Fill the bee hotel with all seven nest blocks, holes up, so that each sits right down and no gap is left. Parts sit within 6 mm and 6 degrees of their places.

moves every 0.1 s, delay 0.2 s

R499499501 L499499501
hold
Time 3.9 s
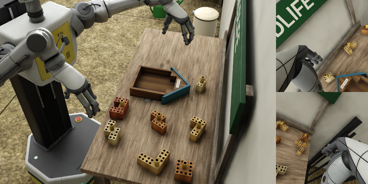C544 R452670414500600500582500443104t509490633i525612635m507613635r489613631e365649381 L538673514500600500418500557104t509510633i525388635m506387635r489387631e520669605

Lr499511501
Lr499545493
Li501500500r500563468
Lr501553444
Lr502524451
hold
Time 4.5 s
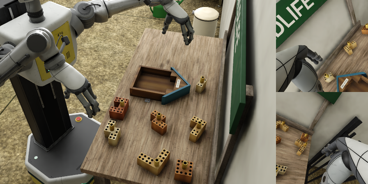C544 R452670414500600500582500443104t509490633i525612635m507613635r489613631e365649381 L538673514500600500418500557104t509510633i525388635m506387635r487433622e520669605

Lr500500492
Lr500499497
L500500498
L505502489499501501500
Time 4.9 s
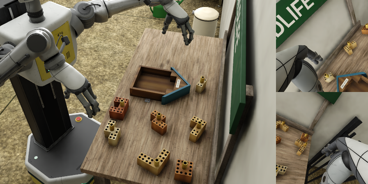C544 R452670414500600500582500443104t509490633i525612635m507613635r489613631e365649381 L538673514500600500418500557104t509510633i526388635m506387635r489457573e520669605

L514506473497502503500
L523512454495503505500e513513462
L529520437495504506500e514513451
L532529423496505505500e513513440
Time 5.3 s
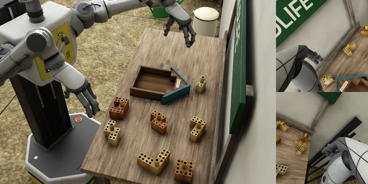C544 R452669415500600500582500443104t509490633i525612635m507613635r489613631e365649381 L541674509498600498419499558104t509510633i526388635m506387635r489456571e522671600

L530536415497505502500e510516430
R498499500 L525541412499505499500e505514425
L519543415500505496500e499513427
L513541424502505493500e494509433
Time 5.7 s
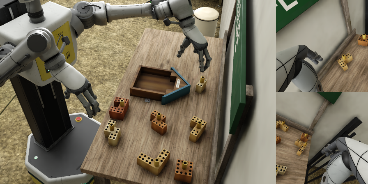C544 R453670414500600500582500443104t509490633i525612635m507613635r489613631e365649381 L554685479489599495423495564104t509510633i526388635m506387635r489456571e527676577

L508535438502505492500e491508444
L504525454502504492500e491504456
L501516472501502494500
L500507488500501496500
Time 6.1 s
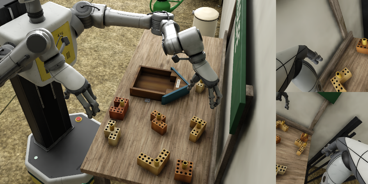C544 R452670414500600500582500443104t509490633i525612635m507613635r489613631e365648381 L560702448494600499428496569104t509510633i526388635m506387635r489456571e525679549

hold
hold
hold
hold
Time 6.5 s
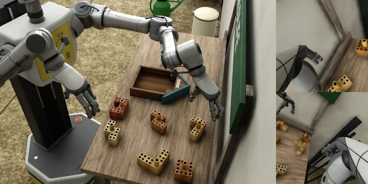C544 R452670414500600500582500443104t509490633i525612635m507613635r489613631e365649381 L561706440500600501430499571104t509510633i526388635m506387635r489456571e524680542

hold
hold
L499498502
hold
hold
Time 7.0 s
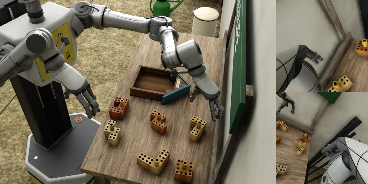C544 R452670414500600500582500443104t509490633i525612635m507613635r489613631e365649381 L561706440500600500430500571104t509510633i526388635m506387635r489456571e524680543

hold
L499502501t501496501i500503501m500502500
L499506501t501492501i500507501m500506500
L499516501t502490500i500510500m500509500
L500525501t502490500i500510500m500511500
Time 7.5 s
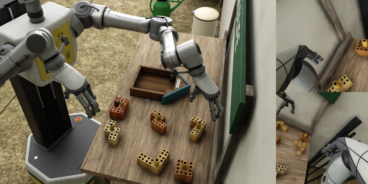C544 R452670414500600500582500443104t509490633i525612635m507613635r489613631e365649381 L561707441500600500429500571102t509508634i526389635m506389635r489456571e524680543

L500531502t502490500i500509499m500511500
L499530502t502490500i500509500m500511500
L499521501t502490500i500510500m500510500
L499512501t502490500i500510500m500510500
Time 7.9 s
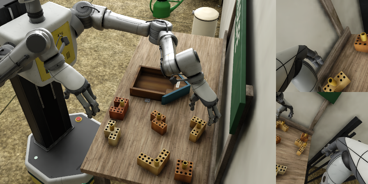C544 R452670414500600500582500443104t509490633i525612635m507613635r489613631e365649381 L561717441500600500429500571075t511494634i526403635m506402635r489456571e524686544

Lt502490500i500511500m500511500
Lt502490500i500511500m500511500
Lt501491500i500511500m500511500
Lt501491500m500511500
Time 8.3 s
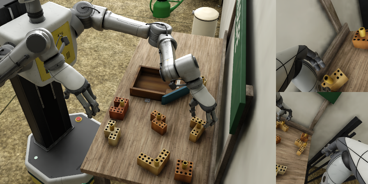C544 R452670414500600500582500443104t509490633i525612635m507613635r489613631e365649381 L561722441500600500430500571049t513482634i526416636m506416635r489456571e523689544

Lt501493500i500505500m500505500
Lt500498500i500504500m500504500
Li500501500m501500500
Lt500495499i499504499m500504499r500500499
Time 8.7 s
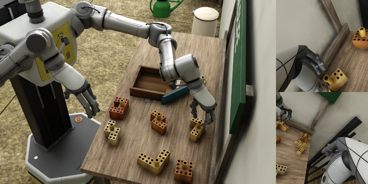C544 R452670414500600500582500443104t509490633i525612635m507613635r489613631e365649381 L561722441500600500430500571029t515472634i526426636m506427635r489456571e523689544

Lt500499500i500501500m500501500r501500500
Lt500499500i500501500m500501500
Lt500493498i500504499m500504499r500500498
Lt500500501i500499500m500499500r499500500
Li500499500
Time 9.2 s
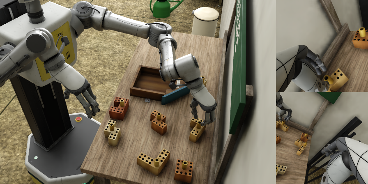C544 R452670414500600500582500443104t509490633i525612635m507613635r489613631e365649381 L561722441500600500429500571025t515470634i525429635m507429635r490456571e523689544

Lt499504501r500500501
hold
hold
L500507501t501495500i500502500m500503500
L500516501499500500500i500504500m500505500
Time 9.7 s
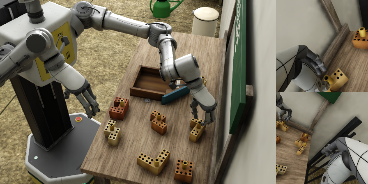C544 R452670414500600500582500443104t509490633i525612635m507613635r489613631e365649381 L561722441500600500429500571026t515470634i525429635m507428635r489456571e523689544

L500521502t501495500
L500518502t501496500i500504500m500505500
L499511501t501496500i500504500m500505500
L499503501t501496500i500504500m500505500
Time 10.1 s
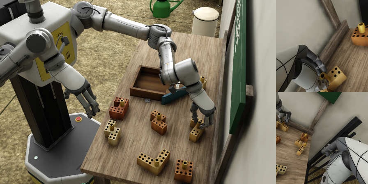C544 R452670414500600500582500443104t509490633i525612635m507613635r489613631e365649381 L561729441500600500430500571016t516465634i525432635m507433635r489456571e523693545

Lt500501500i500504500m500499500
Lt500497499i500501500m500502499
Lt501492498i499502499m500504498r500500499
Lt501489497i499503499m500506498r500500497
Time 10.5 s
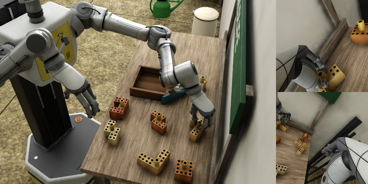C544 R452670414500600500582500443104t509490633i525612635m507613635r489613631e365649381 L561731441500600500429500571013t516465635i526436636m507435636r489456571e523695545

Lt501490497i499503499m500505498
Lt501490497i499504499r500500497
L500498501t501491497r500500497
L500493501t501491497r500500497
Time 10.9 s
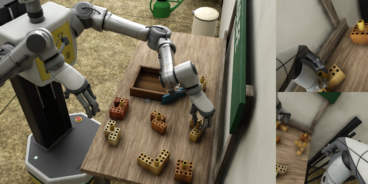C544 R452670414500600500582500443104t509490633i525612635m507613635r489613631e365649381 L561731441500600500430500571011t516463634i525435635m507436635r489456568e523695545

L499485503e501491500
L494471509500504500500t501490497m500505498r500499497e504484508
L489459516500509500500t501489497i499505498m500506498e507478514
L482461525500514500500t501488497i499506498r500499497e508481525
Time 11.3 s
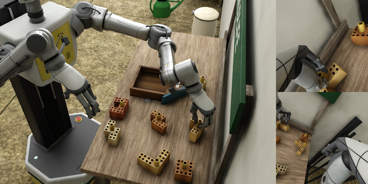C544 R452670414500600500582500443104t509490633i525612635m507613635r489613631e365649381 L561727441500600500430500571011t516463634i525435636m507436635r489456565e523693545

L477471532500518500500t501487496m499507497
L475484536500520500500t501487496r500499498
L475493536500521501500t501488496
L475499536500521501500t501488496r500499499
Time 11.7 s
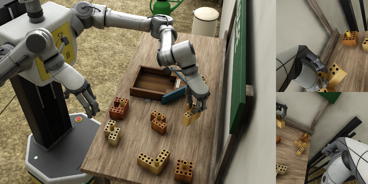C544 R452670414500600500582500443104t509490633i525612635m507613635r489613631e365649381 L553714451501600499446501584011t516463634i525435635m506436636r489455562e526686557

L475499536500521501500t501488496
L475499536501521501500t500488496
L475498536501521501500t500488496
L474499536500521501500t500488496
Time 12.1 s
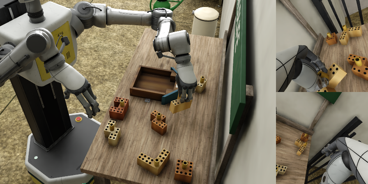C544 R452670414500600500582500443104t509490633i525612635m507613635r489613631e365649381 L543714466501600499473501596010t516462634i525435635m506436635r489454560e527686574

L474499536500521501500t500488496
L475499535500521501500t500488496
L475499535501521501500t500488496
L474499535501521501500t500488496e493494527
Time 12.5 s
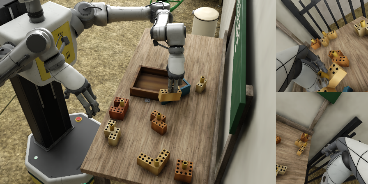C544 R452670414500600500582500443104t509490633i525612635m507613635r489613631e365649381 L533714480501600499502501600010t516462634i525435635m506436635r489454560e525686589

L475499535501520501500t500488496e492494527
L477499532500518501500t500488496e493495522
L481501526500516501500t500488496e494496517
L488504516501510501500t500488497i499507498e497501508
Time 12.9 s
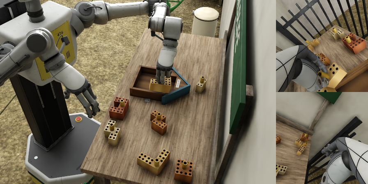C544 R452669414500600500582500443104t509490633i525612635m507613635r489613631e365648381 L523714494500600499530501596010t516462634i525435635m506436635r489454560e522683601

L495504507t500488497
L497506502501501501500t499488496
Lt500488496i499506498
Lt499488496
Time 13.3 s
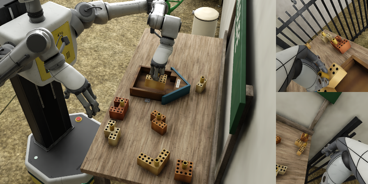C544 R452670414500600500582500443104t509490633i525612635m507613635r489613631e365649381 L519716500500600500540500591010t516463634i526436635m506436635r489454560e520683606

Lt499488496
Lt499488496
Lt499488496
L499498500t499488496
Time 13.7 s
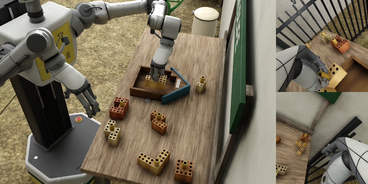C544 R452670414500600500582500443104t509490633i525612635m507613635r489613631e365649381 L519716500499600500541500591010t516463634i526436635m506436635r489454560e520683606

Lt499488496
Lt499488496
L499499500t499488496
Lt499488496
Lt499488496
L499498500499500499500t499488496
L498499501499501497500t499488496
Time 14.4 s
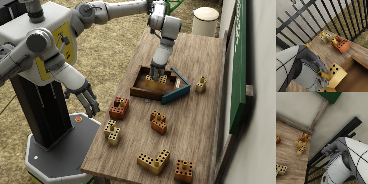C544 R452670414500600500582500443104t509490633i525612635m507613635r489613631e365649381 L519716499499600500541500591010t516463634i526436635m506436635r489454560e520683606

L497499501499502495500t499488496
L496500501498502491500t499488496
L496500501498502491500t499488496
L497500502498502493500t499488496
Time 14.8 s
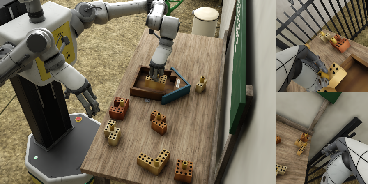C544 R452670414500600500582500443104t509490633i525612635m507613635r489613631e365649381 L519716499504600498542500591010t516463634i526436635m506436635r489454560e520683607

L499501501499501496500t499488496
L499503501t498488496m501506497
L499504501t498488496
L499504501t498488496
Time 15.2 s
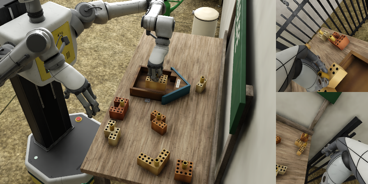C544 R452670414500600500582500443104t509490633i525612635m507613635r489613631e365649381 L519717500513599496544498590010t516463634i526436635m506436635r489454560e519683608

L499504500t498488497
L499505500t498488497
L499505500t499488497
L499504501t499488496m499506498
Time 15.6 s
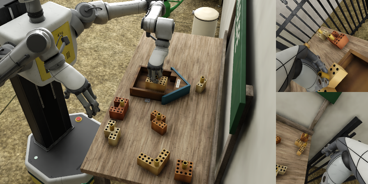C544 R452670414500600500582500443104t509490633i525612635m507613635r489613631e365649381 L519719500513599496544498590011t516463634i526436635m507436635r489454560e519684609

L499504501t499488496
L499504500t499488496
L499504499t499488496i498506498m500506497
L500504499t499488496
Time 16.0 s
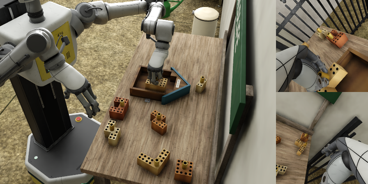C544 R452670414500600500582500443104t509490633i525612635m507613635r489613631e365649381 L519722500513599496544498590010t516463634i526436635m506436636r489454560e519685609

L500504499t499488496
L500504499t499488496
L499504498t499488496
L499504498t498488496
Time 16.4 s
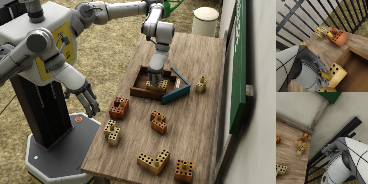C544 R452670414500600500582500443104t509490633i525612635m507613635r489613631e365649381 L519724499513599496544498590010t516463634i525436635m507437635r489454560e519687608

L500504499t498488496
L500504500t498488496
L499504500t498488496
L499504500t498488496
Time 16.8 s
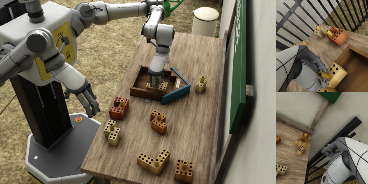C544 R452670414500600500582500443104t509490633i525612635m507613635r489613631e365649381 L520727498513599496544498590010t516463634i525436635m507437635r489454560e519688608

L499503501t498488497
L499501501t498488497
Lt498488496
L499500500t498488496
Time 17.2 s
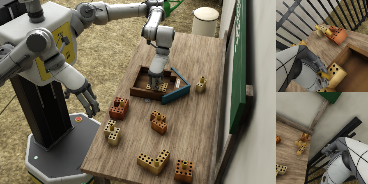C544 R452670414500600500582500443104t509490633i525612635m507613635r489613631e365649381 L520728498513599496544498590010t516463634i525436635m507437635r489454560e519689608

Lt498488496
L499501500t499493498i500503499m500503499
Lt500499500i500501500m500501500
Lt500501500i500499500m500499500
Lm500499500
L499497501i500499500m500498500
L499490501t500501500i500498500
L499482501t499504500i500495500m500495500
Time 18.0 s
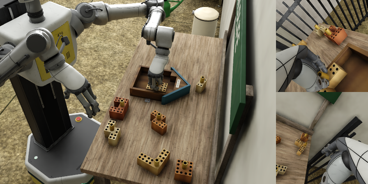C544 R452670414500600500582500443104t509490633i525612635m507613635r489613631e365649381 L519729498513599496544498590014t516465635i526435635m507435635r489454560e519690608

L499475500t499506500i500493500m500494500r500502505
L499476495i500496500r500503507
L499485485500498501500t500502500r500503507
L498494473500496501500r500501506
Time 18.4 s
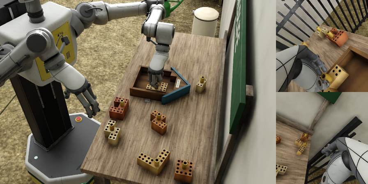C544 R452670414500600500582500443104t509490633i525612635m507613635r489613631e365649381 L519723498513599496544498590022t515469635i526430635m507431635r489454561e519686607

L498498459500494501500
L498499450500492501500
L497499446500491502500
L496499445500491502500r500500501
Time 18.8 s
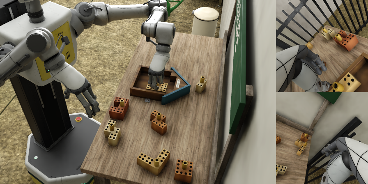C544 R452670414500600500582500443104t509490633i525612635m507613635r489613631e365649381 L519719488512599497539498592026t515471635i526428635m507428636r489457570e523687596

L497499445500492501500
L497499445499492501500
L497499444499491501500
L497499445499491502500
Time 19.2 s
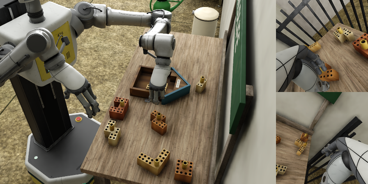C544 R452670414500600500582500443104t509490633i525612635m507613635r489613631e365649381 L518719465509600500528498596026t515471635i526428635m507428636r489457571e526690574

L497499445499491502500
L497499445499491501500
L497499446499491501500e487494448
L498499446499491501500
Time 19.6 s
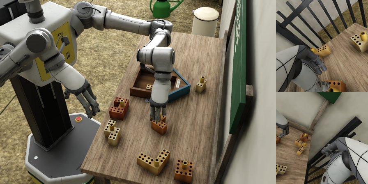C544 R452670414500600500582500443104t509490633i525612635m507613635r489613631e365649381 L517719442505600501516498599026t515471635i526428635m507428636r489457571e525691551

L498499446498491501500
L498499446498492501500
L498499447498492501500
L498500452498492501500
